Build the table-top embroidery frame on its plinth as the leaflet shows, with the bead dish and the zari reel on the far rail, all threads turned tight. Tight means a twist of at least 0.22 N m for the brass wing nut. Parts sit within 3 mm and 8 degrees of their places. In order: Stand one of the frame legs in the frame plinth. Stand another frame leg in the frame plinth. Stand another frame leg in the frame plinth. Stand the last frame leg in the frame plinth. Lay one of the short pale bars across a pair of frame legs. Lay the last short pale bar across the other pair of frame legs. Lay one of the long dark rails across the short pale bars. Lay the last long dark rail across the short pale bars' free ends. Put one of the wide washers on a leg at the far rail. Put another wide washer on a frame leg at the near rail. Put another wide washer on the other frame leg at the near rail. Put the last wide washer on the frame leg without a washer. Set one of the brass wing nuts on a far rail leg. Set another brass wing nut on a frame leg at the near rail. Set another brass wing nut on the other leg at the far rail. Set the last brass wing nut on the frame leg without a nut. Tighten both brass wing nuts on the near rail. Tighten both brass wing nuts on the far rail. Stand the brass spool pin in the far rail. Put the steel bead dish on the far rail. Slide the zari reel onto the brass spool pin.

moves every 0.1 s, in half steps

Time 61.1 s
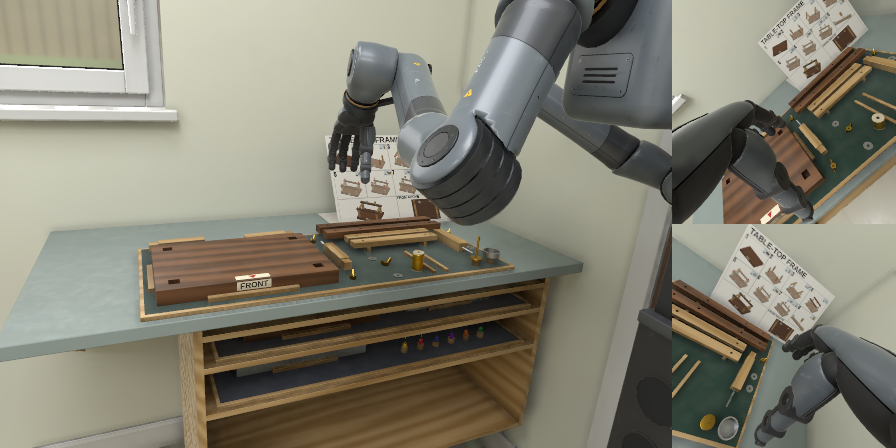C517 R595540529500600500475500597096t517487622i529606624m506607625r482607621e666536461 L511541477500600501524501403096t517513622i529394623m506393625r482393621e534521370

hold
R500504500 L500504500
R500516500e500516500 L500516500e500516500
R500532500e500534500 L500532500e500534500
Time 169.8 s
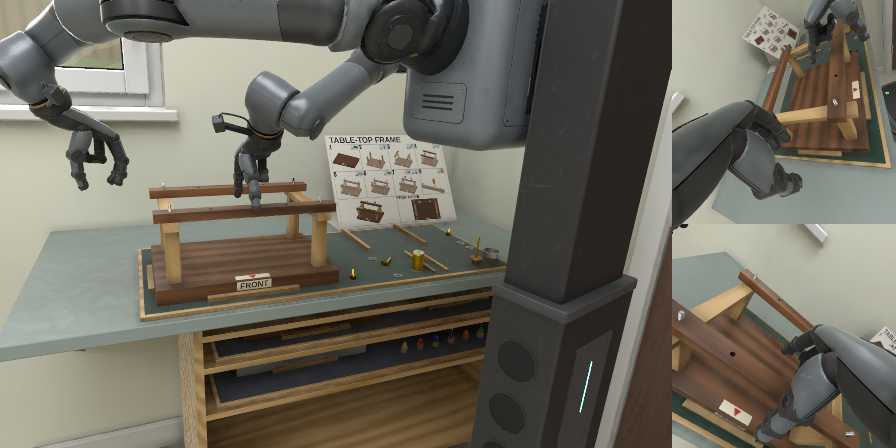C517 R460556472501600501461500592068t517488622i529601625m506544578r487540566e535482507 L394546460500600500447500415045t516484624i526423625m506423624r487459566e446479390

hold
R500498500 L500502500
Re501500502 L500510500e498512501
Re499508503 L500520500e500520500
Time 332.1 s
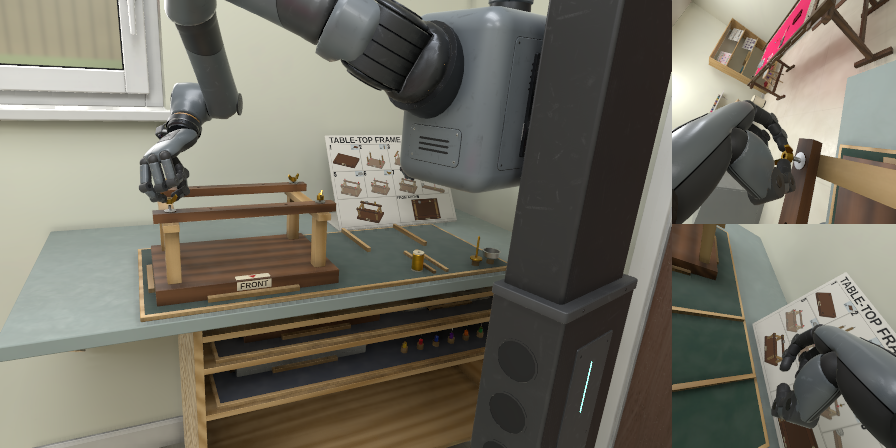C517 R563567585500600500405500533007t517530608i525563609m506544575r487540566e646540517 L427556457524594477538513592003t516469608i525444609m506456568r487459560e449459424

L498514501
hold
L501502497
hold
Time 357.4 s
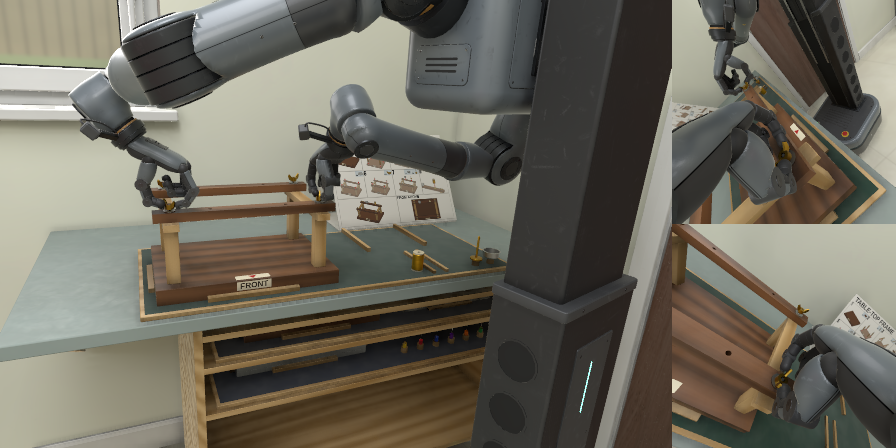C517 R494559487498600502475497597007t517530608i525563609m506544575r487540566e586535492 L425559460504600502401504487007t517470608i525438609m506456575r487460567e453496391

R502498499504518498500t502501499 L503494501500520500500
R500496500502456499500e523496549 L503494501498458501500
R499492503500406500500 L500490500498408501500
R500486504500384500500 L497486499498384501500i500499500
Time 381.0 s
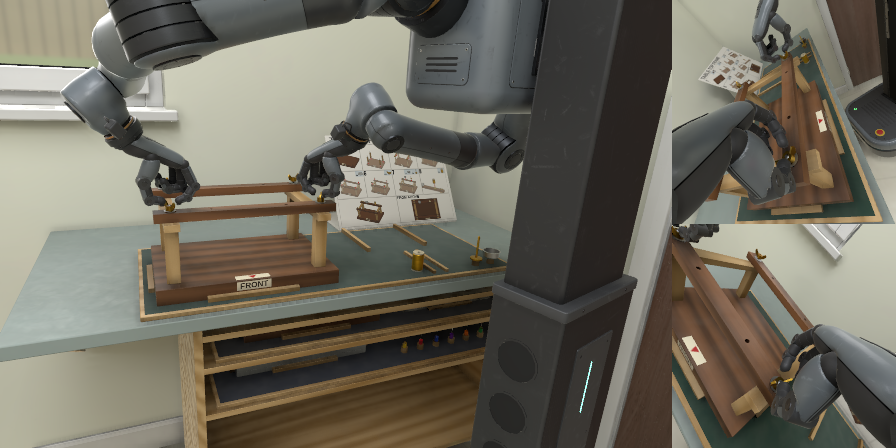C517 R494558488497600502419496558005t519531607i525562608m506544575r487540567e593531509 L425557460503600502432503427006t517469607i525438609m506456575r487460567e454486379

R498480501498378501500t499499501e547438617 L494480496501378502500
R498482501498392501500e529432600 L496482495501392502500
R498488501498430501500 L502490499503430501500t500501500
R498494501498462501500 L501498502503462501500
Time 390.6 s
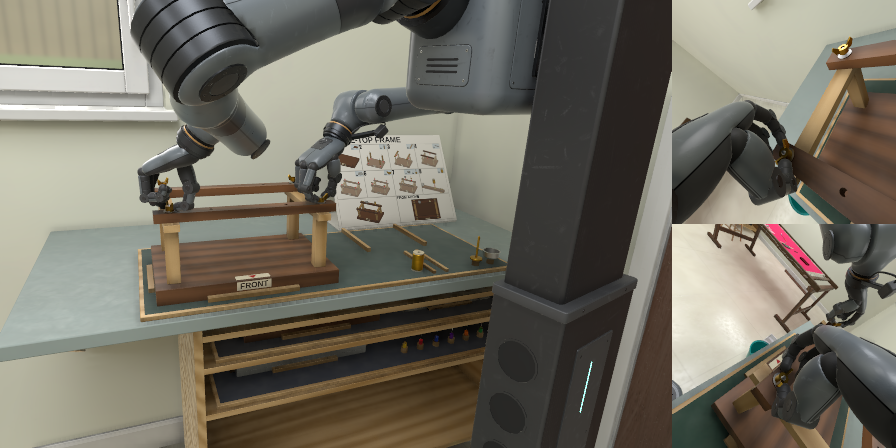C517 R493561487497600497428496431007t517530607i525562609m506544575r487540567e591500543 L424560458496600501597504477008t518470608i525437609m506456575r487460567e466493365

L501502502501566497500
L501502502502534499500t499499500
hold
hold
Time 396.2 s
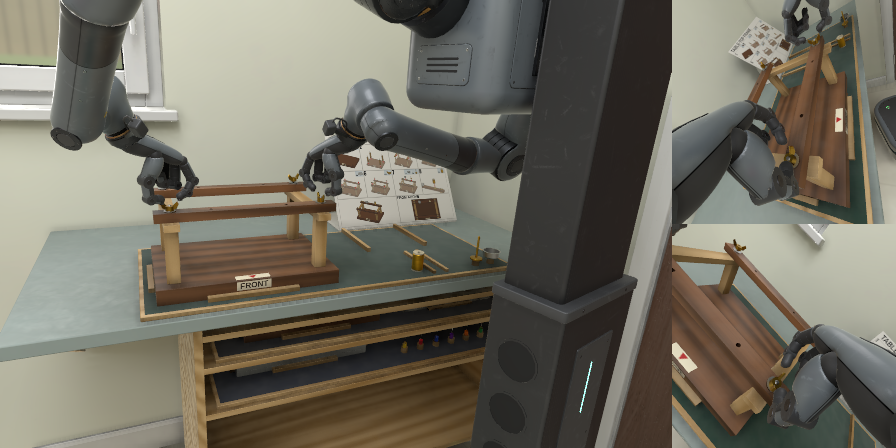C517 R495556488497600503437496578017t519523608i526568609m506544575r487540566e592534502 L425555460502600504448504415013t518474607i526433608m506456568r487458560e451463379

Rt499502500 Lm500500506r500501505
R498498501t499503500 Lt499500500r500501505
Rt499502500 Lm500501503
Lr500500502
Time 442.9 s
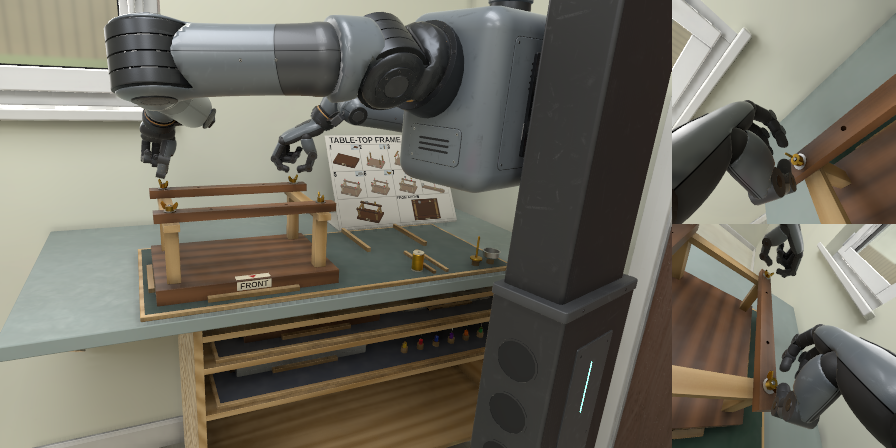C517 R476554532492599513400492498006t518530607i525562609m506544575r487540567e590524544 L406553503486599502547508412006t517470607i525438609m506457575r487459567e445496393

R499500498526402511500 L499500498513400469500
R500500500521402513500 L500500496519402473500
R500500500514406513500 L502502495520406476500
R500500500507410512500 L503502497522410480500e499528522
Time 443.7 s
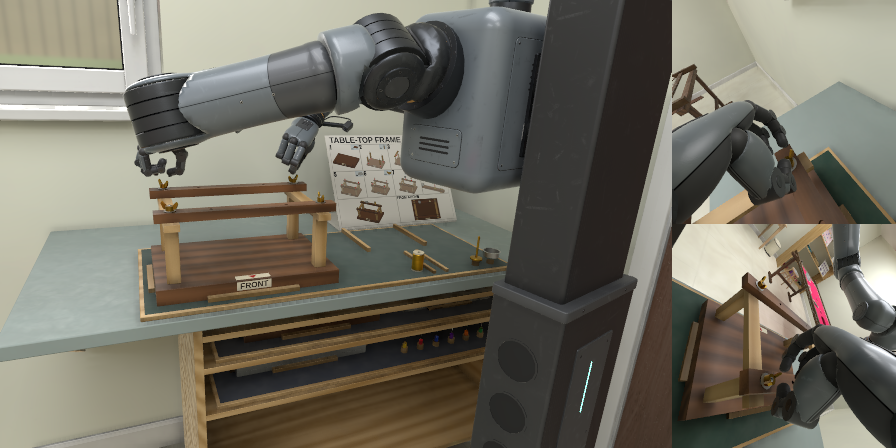C517 R474554531466594493489489401006t518530607i525562609m506544575r487540567e580513546 L407553503494595531594495534006t517470607i525438609m506457575r487459567e445512404

R500504494500414489500 L504508500512414502500
R501502493501450491500 L503506501505452502500
L502502499500484500500
hold
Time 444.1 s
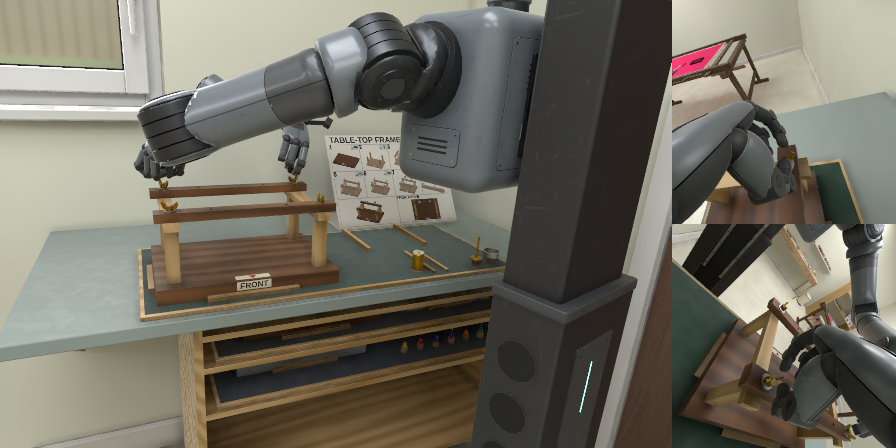C517 R474555530473595484520489403006t518530607i525562609m506544575r487540567e564508540 L407554503483594531579494561006t517470607i525438609m506457575r487459567e446518414

hold
L503500501
hold
R500514500 L500516500
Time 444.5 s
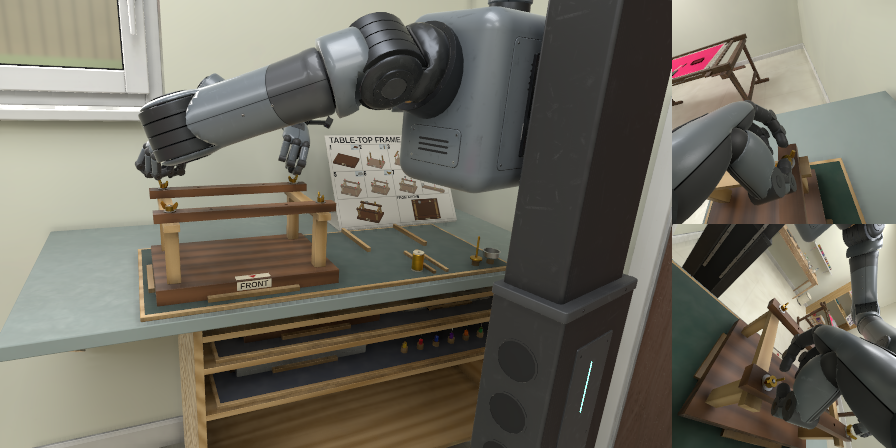C517 R475555530474595484519489402006t518530607i525562609m506544575r487540567e564508540 L407554503484594530579494561006t517470607i525438609m506457575r487459567e446518414

R502528499500502500500 L502530499500504500500
R503526501500534504500 L502526499495534498500
R502512504499574509500 L497512499490572498500e491464439
R504500505499596507500 L496498500485594500500
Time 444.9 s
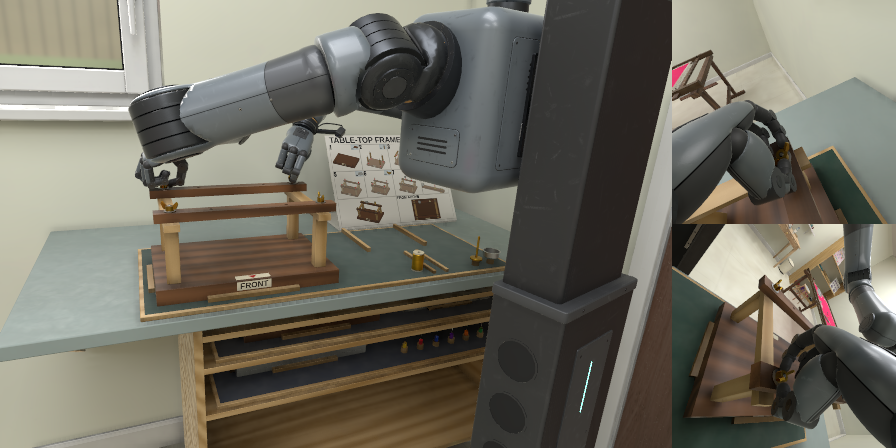C517 R474560531467594495485489402006t518530607i525562609m506544575r487540567e574514544 L407560503495596529595496531006t517470607i525438609m506457575r487459567e446516408

R504496500498602505500 L499494498479602502500
R502498499498600501500i500500499 L497494499474600506500
R501498497496592495500e559514506 L494496502477592512500
R499498498491590493500e532540489 L495498504477592516500
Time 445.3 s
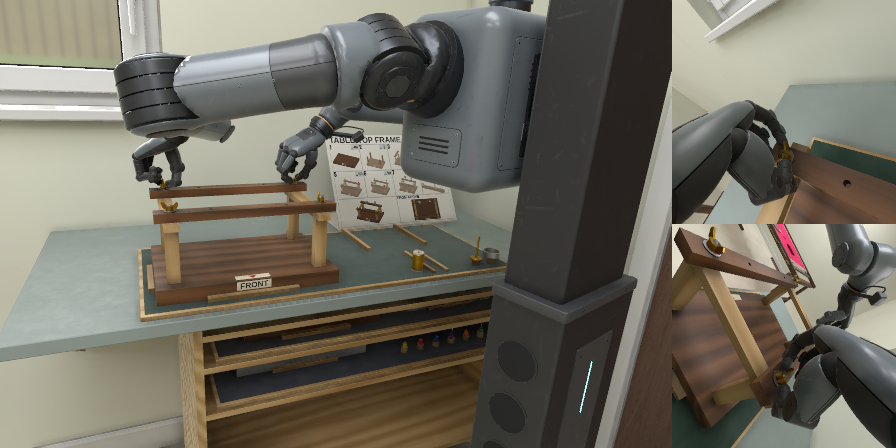C517 R475560532474595515424490436007t517530608i525563609m506544575r487540567e592517548 L407559503502599511592502461007t517470607i525437609m506457575r487459567e445507398

R500496500485594491500e510558476 L497496503479594522500
R501496502480600489500 L499496503481598527500
R501498502474604489500 L499498503487602531500t500499500
R501498502471604493500 L499498503494600531500
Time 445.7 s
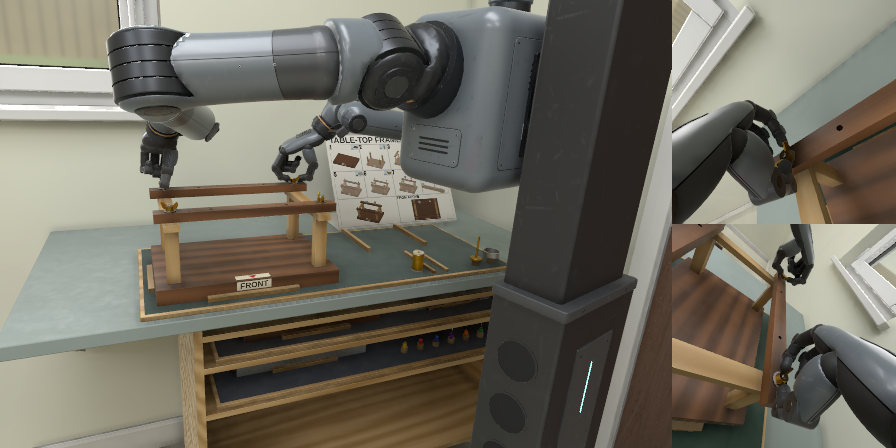C517 R476560532491599512400492494007t517529608i525563609m506544575r487540567e592528542 L406559503487599502549508413008t518471608i525437609m506457575r487459567e445500394

R501498502472588496500 L501498502498586527500e499456492
R501498502477572501500t501501500 L501498502502572521500
R503498501480564504500 L498498501504562514500
R503500501481562506500t501502500 L497498499503558512500t499498499
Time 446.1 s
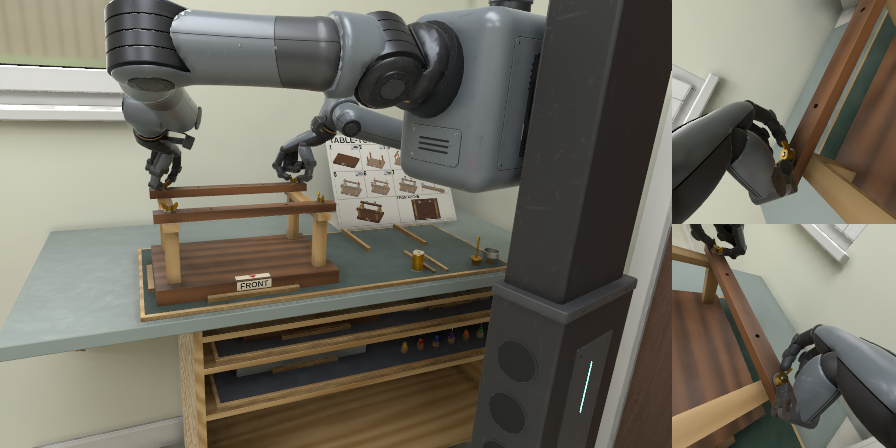C517 R477560531494600496413497550007t517529608i525563609m506544575r487540567e588536536 L406558504474596513494512401007t518471608i525437609m506457575r487459567e445492393

R503500501483558507500 L500498500503556507500
R502500499484556509500 L502496504504556505500e497534514
R502502499484558509500 L502496506504560505500e498566520
R502502499486574513500 L501498502501576502500t499498499
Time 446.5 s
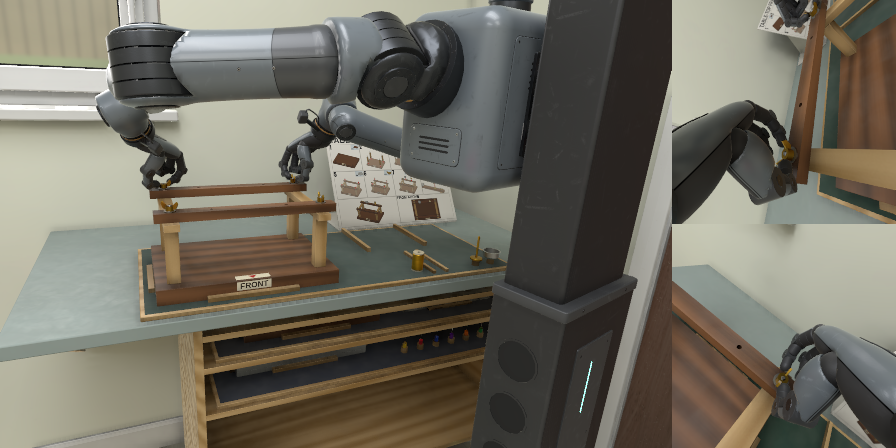C517 R477560531482598487448502585007t517530608i525563609m506544575r487540567e584542530 L406558505477593528447513416007t518471608i525438609m506457575r487459567e445498396

R503502497487592516500t501501499e460530452 L501498502497594499500
R502502495491594515500e450516458 L503498503494596496500
R500502496496588510500 L504500505490590496500
R499500498499572507500 L506498504488574497500
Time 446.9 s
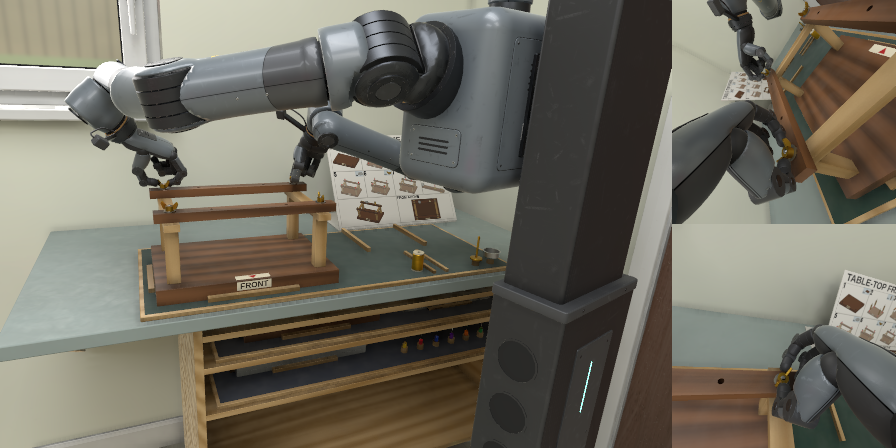C517 R477560530467594499511505599006t517530607i525563609m506544575r487540567e575546520 L406558505499594533407511466006t517469607i525437609m506457575r487459567e443507418

R499500498500538504500 L507498501492540497500
R500498500502498499500e500494506 L504498500497500499500
R501496502502458495500e530490535 L501498497503458501500
R500494504503430492500 L501494497507430501500t499500500
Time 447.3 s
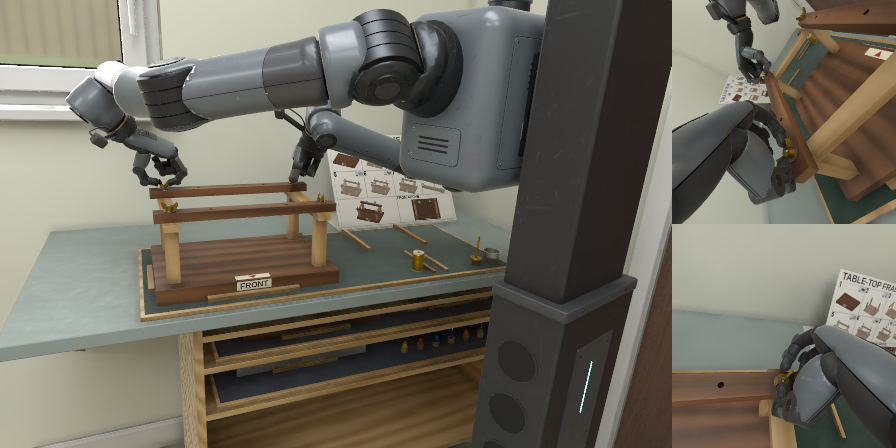C517 R476560531468595496501504600006t518530607i525563609m506544575r487540567e574546520 L406558506495594533410511457006t517469607i525438609m506457575r487459567e444507421

R499490503505412487500 L500490496507414501500
R499484503510404483500t500499500e545468559 L501486497505404502500t500501500
R497482503513410484500e535462557 L504484498504408498500t501501500
R497486503516422487500 L504486500500424496500
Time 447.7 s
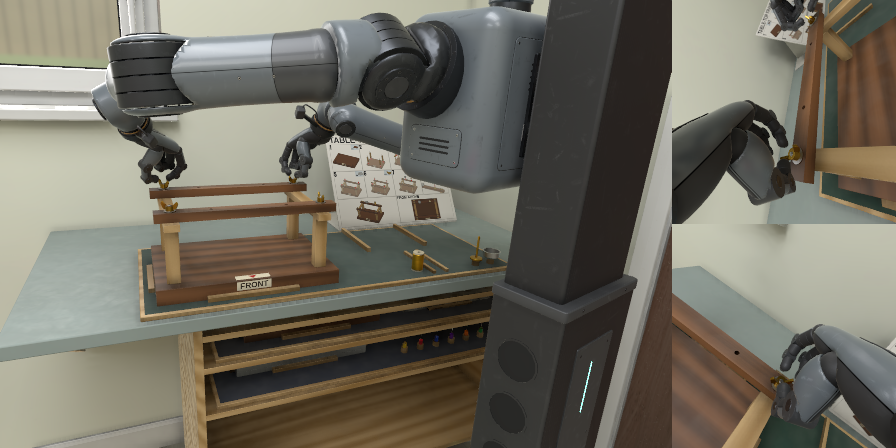C517 R477557531483598489447501585006t518530607i525563609m506544575r487540567e583540531 L406555505477594527449512415006t517470607i525438609m506457575r487459567e445501396

R497488503517432489500 L502488499499434492500
R496488502518436490500 L500490500499436492500
R497490499518436492500 L500492500497436488500
R499492498522434495500 L503494501498434486500e504524494
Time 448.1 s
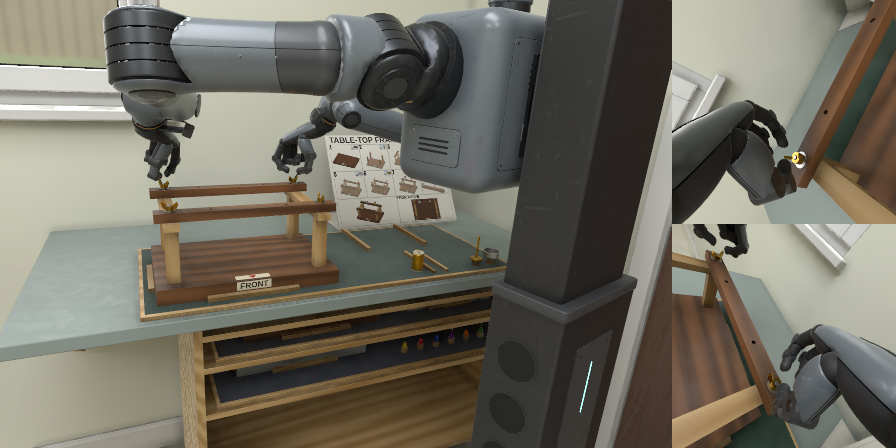C517 R476555531495600499410496544007t518530607i525563609m506544575r487540567e586533538 L406553504476596511502511401007t517470607i525438609m506457575r487459567e446494392

R498494501525428498500e521464528 L500494500499428483500e504546498
R497496499529414501500 L499498498501414476500
R497496499529404507500 L498498496507402471500
R499500498527400512500 L500502496513398469500
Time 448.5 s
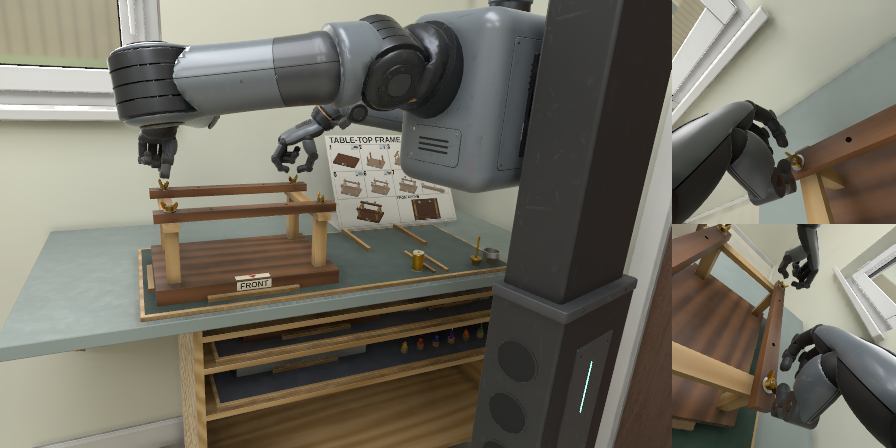C517 R476554531490598515401492488007t518530607i525563609m506544575r487540567e591525544 L406553503489599502555508417007t517470607i525438609m506457575r487459567e446503393

R502500499521400515500 L501500497518398471500
R500500500514402513500 L503502497522402475500
R500500500507406512500 L503504497525406481500
R497498499503404507500 L503504497524404485500e504540535
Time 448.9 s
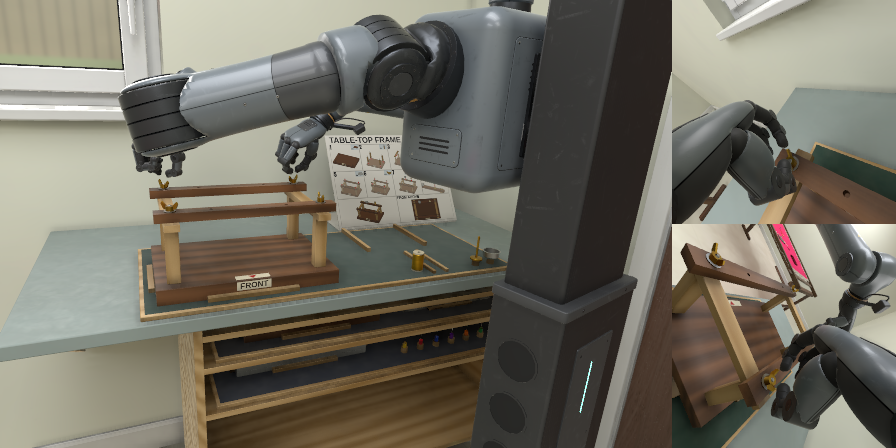C517 R475554531467594511442489420007t518530607i525563609m506544575r487540567e592517548 L407553503503598520599500484007t517470607i525438609m506457575r487459567e447513398

R497498497499398503500 L504502498524398490500
R498498496498394496500 L504504500520396496500e503536564
R500504494499394492500 L504510500515398500500
R500514494500422489500 L504518500510424502500
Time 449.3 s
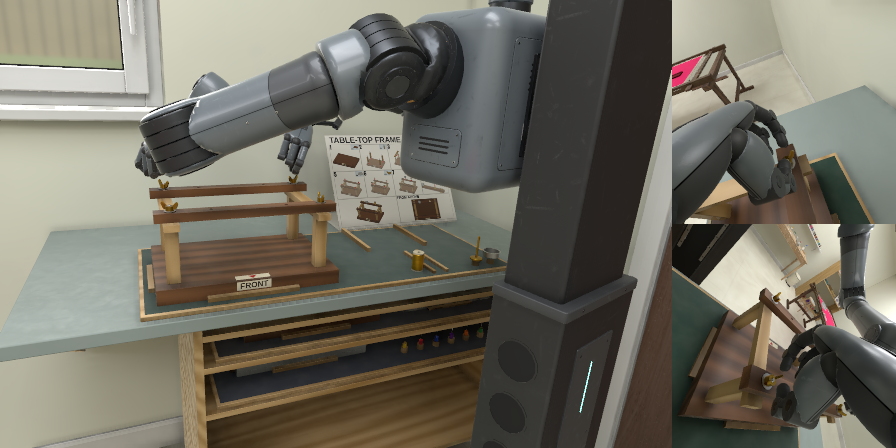C517 R474555530470594486511489401007t518530607i525563609m506544575r487540567e571512543 L407554503487594531584494553007t517470607i525438609m506457575r487459567e448521411

R501528493499464492500 L504534500503464501500
R504528498500516500500 L501530497496516500500e498496486
R505516502500566506500 L501512497490566498500e493478442
R506502504499594507500 L499498498484592498500
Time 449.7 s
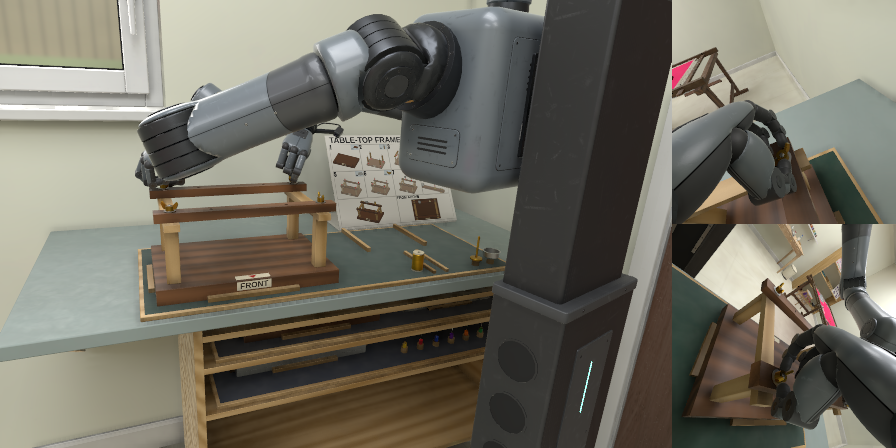C517 R474560531467594493489489401007t518530607i525563609m506544575r487540567e573514543 L407559503494595529594496534007t517470607i525438609m506457575r487459567e448522409

R504498500500604504500 L499496498478602500500
R500500500497602499500 L496498502476602506500
R499500498494596496500t500501500e564528501 L495500504476596510500
R499500498492594492500e536552483 L497498503477594516500
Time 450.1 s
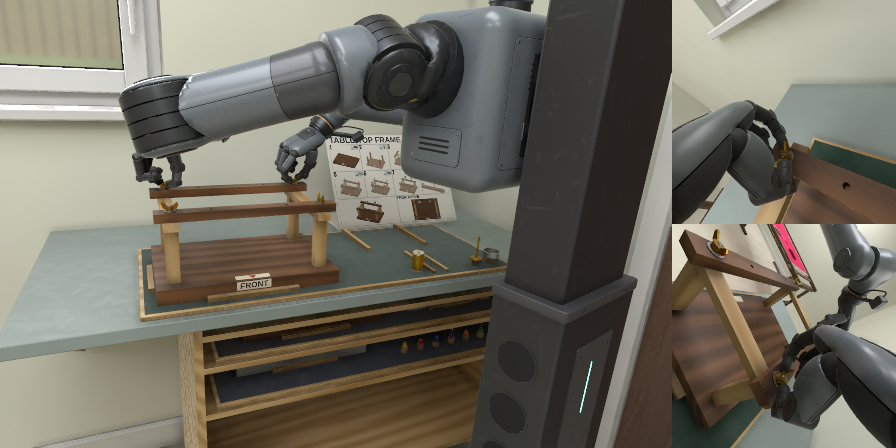C517 R475560531471595513432489428007t517529607i525563609m506544575r487540567e592519547 L407559503503599514596501471007t517470607i525437609m506457575r487459567e447513399

R500500500486600488500e512564471 L499498503477598523500
R501498502479604487500i500500501 L499498503479602528500t500499500
R501498502472608490500 L499498503485606532500
R501500502469604494500 L499498503492602532500
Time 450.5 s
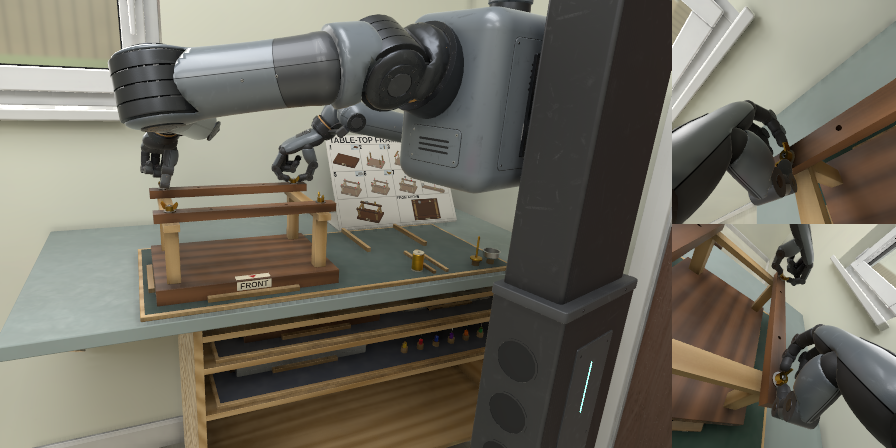C517 R476560532493599510400492504007t517529608i525563609m506544575r487540567e592531540 L406558503484599502540509409007t518471608i525437609m506457575r487459567e446504393

R503500501471590497500i500499500 L499498503498588527500t500499500
R503500501475578502500t501502500 L498498501504574520500t499499500
R503500501477570503500 L498500501504568516500t499498500
R503500501479568507500 L498500501503566512500
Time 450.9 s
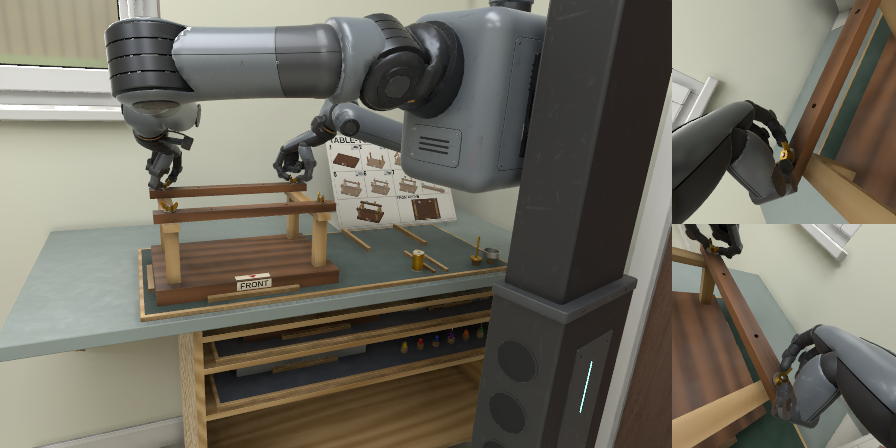C517 R477560531493600494418498558006t517530608i525563610m506544575r487540567e587539533 L406558504473595516485512402007t518470608i525438609m506457575r487459567e446498392

R502502499482566508500 L499498503503564507500
R502502499484562509500i500499499 L500498504504562505500e499544522
R502502499484572513500 L500498504503574503500
R501502497485590517500i500500499e465526454 L501500502500592500500
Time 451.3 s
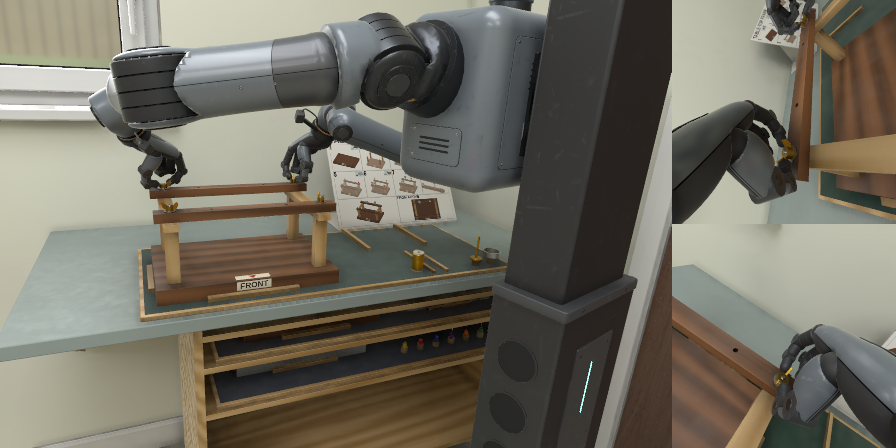C517 R477560531479597488458502591006t517531608i525562609m506544575r487540567e583546525 L406558505480593531438512423006t517470608i525437609m506457575r487459567e445504397

R502502495489596515500t501500499e456504473 L504500505497598497500
R500502496495590513500e452478499 L506500504491592495500
R499500498498580510500e450464510 L506498504487582495500
R500498500500550504500 L508498503490550496500t499500499
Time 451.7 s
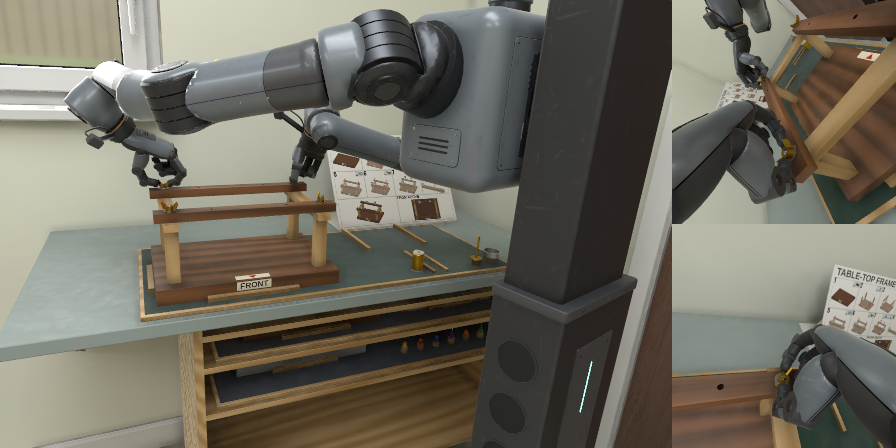C517 R477560531466594501518505598007t517530607i525562608m506544575r487540567e574543523 L407558506502595532404511473006t517470608i525437609m506457575r487459567e444508424

R500498500 L507498501495518498500
R499498498500502500500
Ri500500501
hold
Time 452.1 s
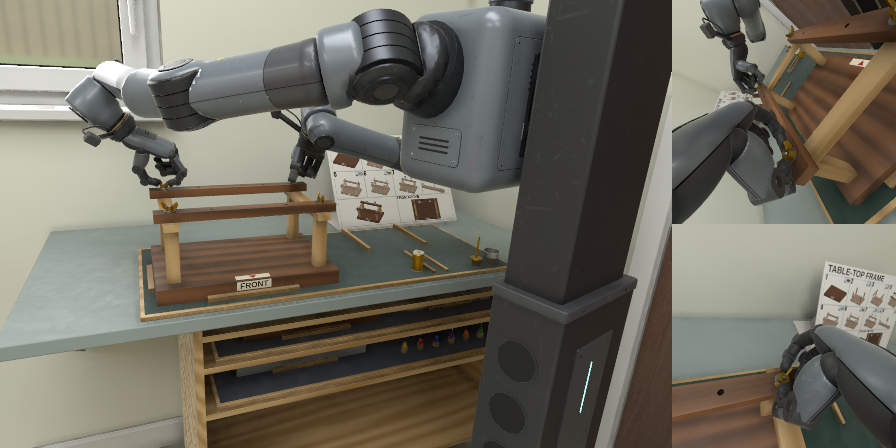C517 R477560530466594502521505598007t517530607i525563609m506544575r487540567e572543522 L407558505503595531404511476007t516471607i525438609m506457575r487459567e445507429

R501500502
R501498502501482497500e512492519 L500500500501482502500
R499496503501450493500 L497498499505450502500
R499494503502426490500t502502500 L498494496510426502500t501499500
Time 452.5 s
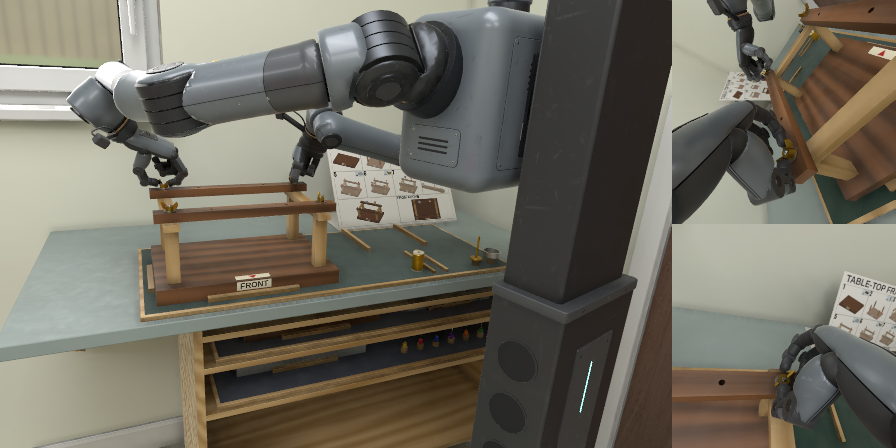C517 R476560531470595495498504600007t518530607i525563609m506544575r487540567e575541526 L406558506495594533412511454006t516470607i525438609m506457575r487459567e444508420

R499488503505410487500e552470556 L500488496509410501500
R499484503510402483500t500500501e546456559 L501484497504400500500
R499482503515410483500t499499500 L502484499502410499500t500501500e507436414
R499486503516424487500 L503486501500426496500
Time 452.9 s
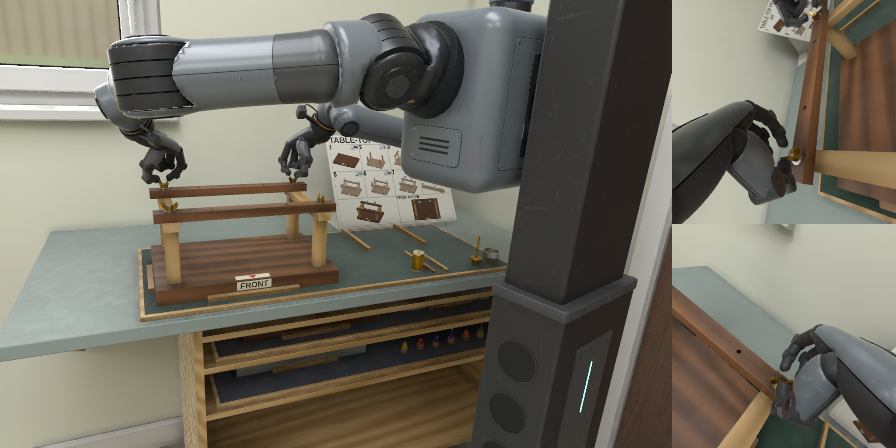C517 R477557531487599490437500578006t518530608i525563609m506544575r487540567e584533537 L406555504475594523459512410006t517470607i525438609m506457575r487459567e445501396

R497490503517432489500 L500490500500432494500
R496490502518434492500 L499492498498434490500
R497490499522432495500 L500492500499434487500e503516492
R499492498524430496500 L501492502500430485500e507554495
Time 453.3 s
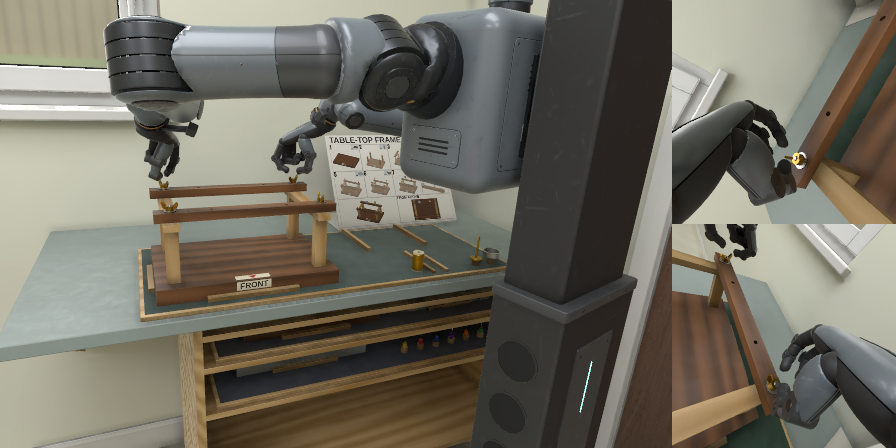C517 R476555531495600499410496544007t518530607i525563609m506544575r487540567e588527543 L406553504475596511501511401007t517470607i525438609m506457575r487459567e446497391

R499496498526422500500 L501496497500420478500e506562504
R497498499530408505500 L498498494504406472500
R497500499530402509500 L498502496509400470500
R497498499523404512500e521444524 L499502498514404470500
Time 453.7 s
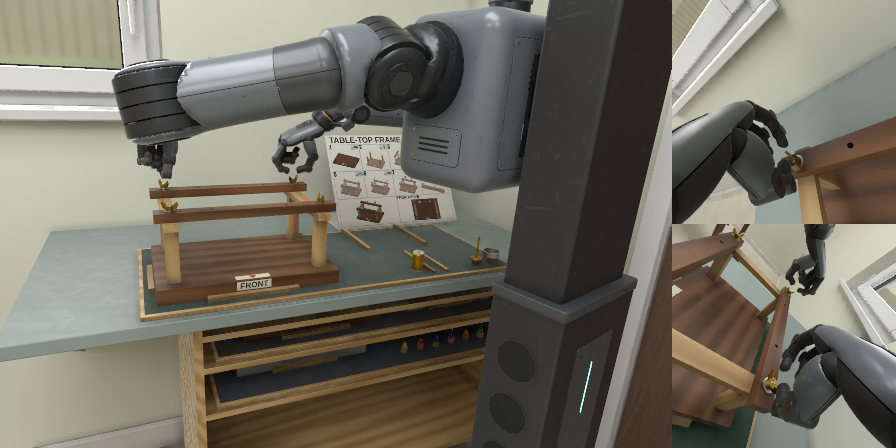C517 R475554531485597517405490470007t518530607i525563609m506544575r487540567e593518547 L407553503495600504569506428007t517470607i525438609m506457575r487459567e447508394

R500500500516408513500 L501502497518408475500
R501500502512414512500 L500500496520412481500
R500500500507418510500 L503502497521416483500
R499498498502416506500 L503502497522416486500
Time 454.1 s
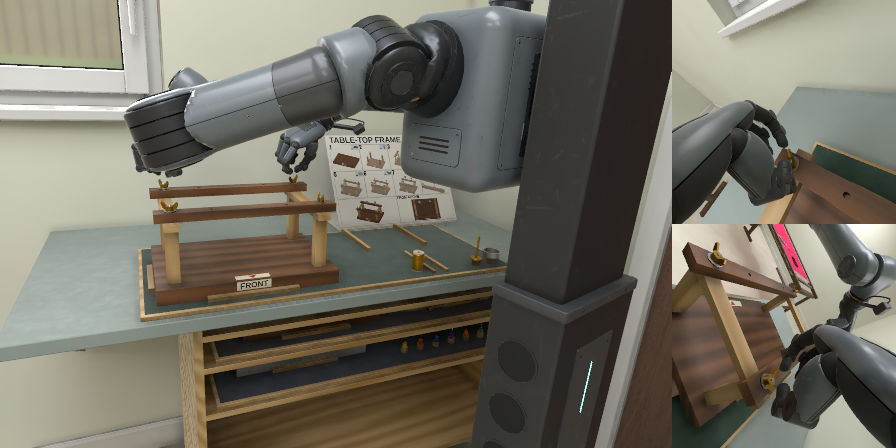C517 R475554532467594511442489420007t518530607i525563609m506544575r487540567e592510550 L407553503503598519599500484007t517470607i525438609m506457575r487459567e448517399

R498500496499408503500 L504504498523410492500e506536541
R498500496497402499500 L504506498521404498500e504530557
R498504494499398492500 L504508500515400500500
R500512494500416489500 L504514500511418500500
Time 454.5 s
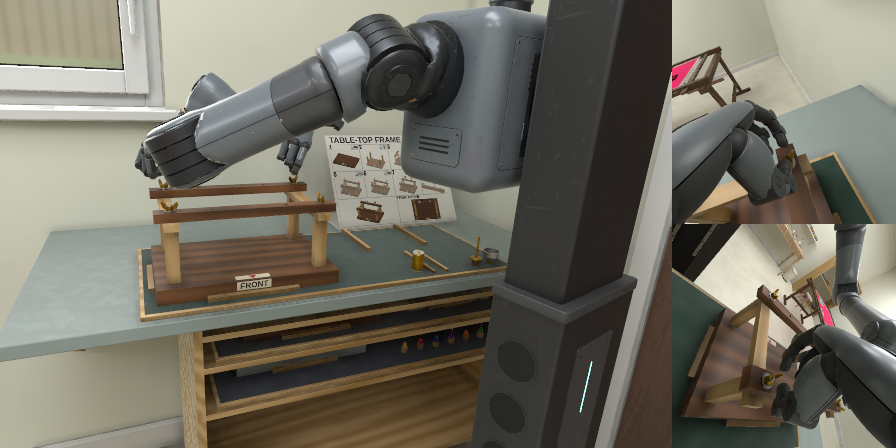C517 R474555531468594490500489401007t518530607i525563609m506544575r487540567e572509544 L407554503490594531589495544007t517470607i525438609m506457575r487459567e449525411

R501526493501454491500 L503530501504456500500e511522541
R503530497501498497500 L501532497496506500500e500500494
R504518498499534503500 L501516497490560498500e493484447
R506504500498556505500 L499502498484594498500e491472423
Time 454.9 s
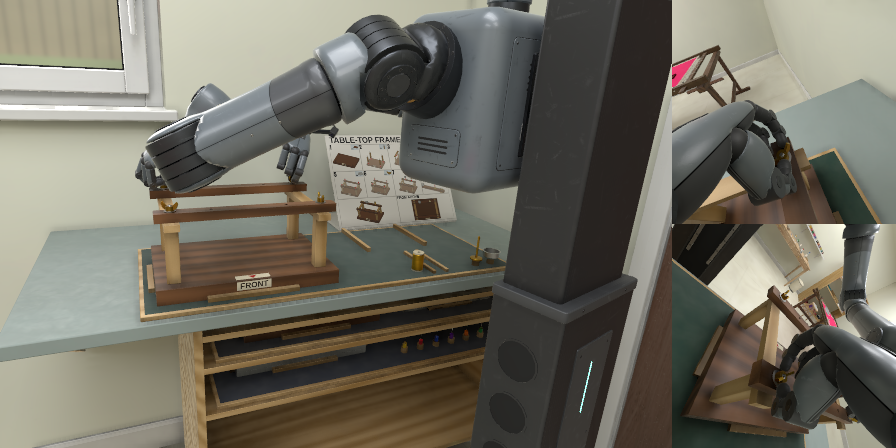C517 R474560530469594488503489401007t517530607i525563609m506544575r487540567e568510542 L407560503493595530593495536007t517470607i525438609m506457575r487459567e450526411

R504498500498562505500 L497498499479606502500
R502500499500562504500 L496498502474608506500
R501502502499562503500e570500522 L497500503471608512500
R501502502498564501500 L497500503472608521500
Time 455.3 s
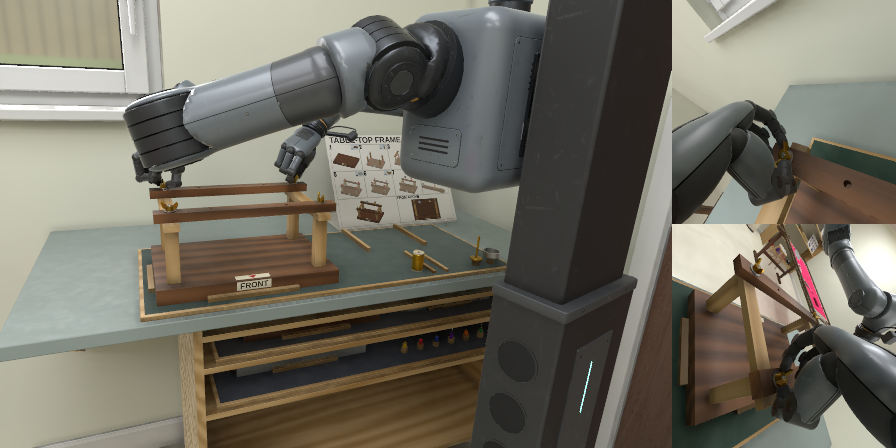C517 R474560531465594501464488407007t517529607i525563609m506544575r487540567e585512548 L407559503503599513595502469007t517471607i525437609m506457575r487459567e448517399

R501502502499564498500 L499498503476608525500t500499500
R503502501498562496500i500500499 L501498502480608530500t500499501
R500502500496562495500 L499500503488608533500e495448474
R500502500493558494500t501501500 L499502503495600530500
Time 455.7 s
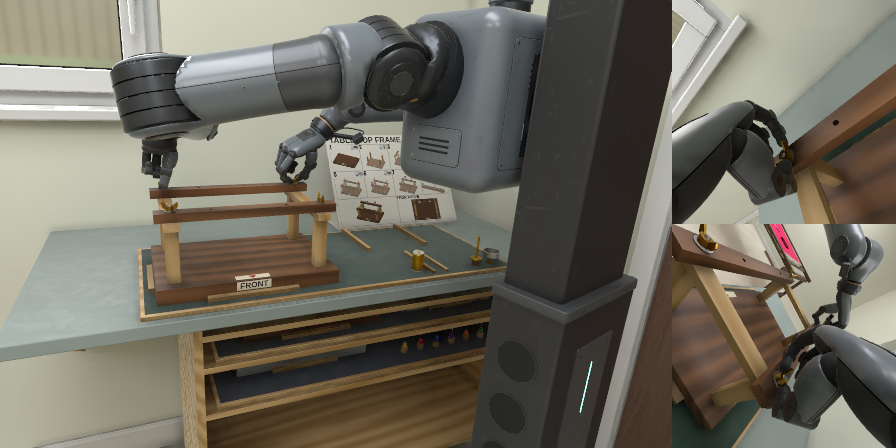C517 R475560531473595516423488438008t516529608i525563608m506544575r487540567e593510550 L406559503482598503534509407008t518471608i525437609m506457575r487459567e447507393

R500500500493548494500 L501500502501584523500t500498500
R500502500493542494500t501502500i500499500 L498502501503574518500t499498500
R500502500493540494500 L498504501504570516500i500501500
R500502500493540494500t502502500 L498504501505566511500
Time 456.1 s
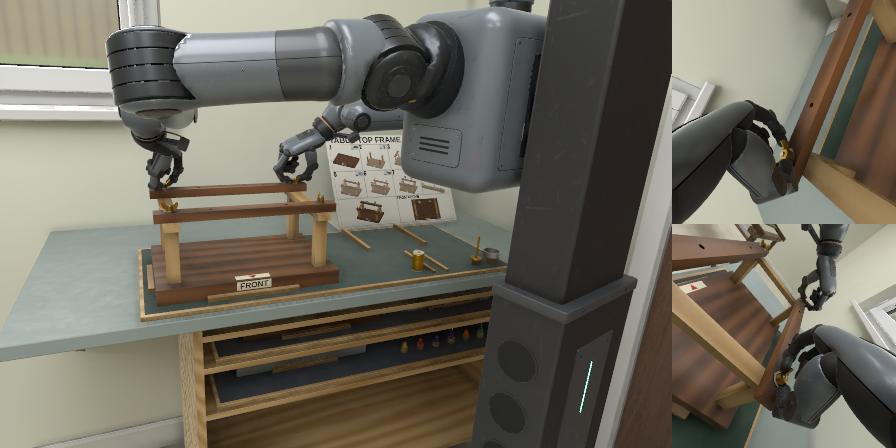C517 R476560532483597517407489465007t516530608i525563609m506544575r487540567e594514549 L406559504474595518480513403007t519470608i525437609m506457575r487459567e446500392

R498502501491538495500i500499500 L499504503504566509500t498498500e497532523
R498502501491536495500 L500502504505562507500t497498500e501556528
R498502501496524495500 L499502503503540503500
Rt503502499 L499504503502516499500t497497499
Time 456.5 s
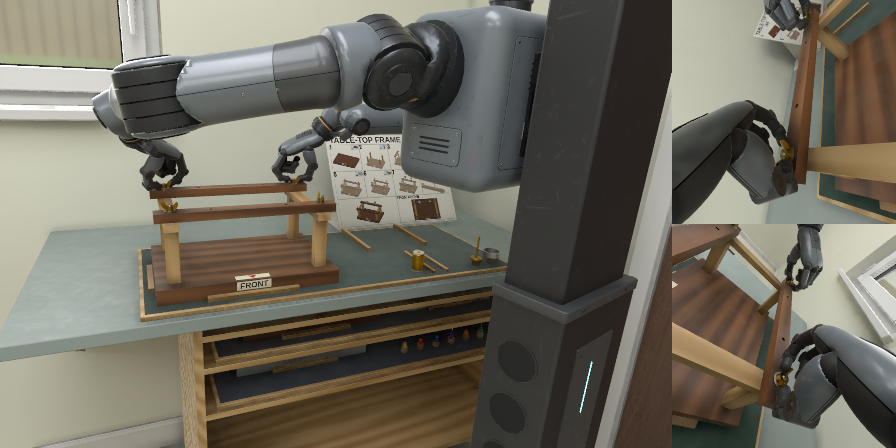C517 R476560532489598515402491485007t516529608i525562609m506544575r487540567e593517548 L406559505478593529448513416008t518471608i525436610m506457575r487459567e446507396

hold
R500502500500500500500 L499502503500502500500i500502499
hold
hold
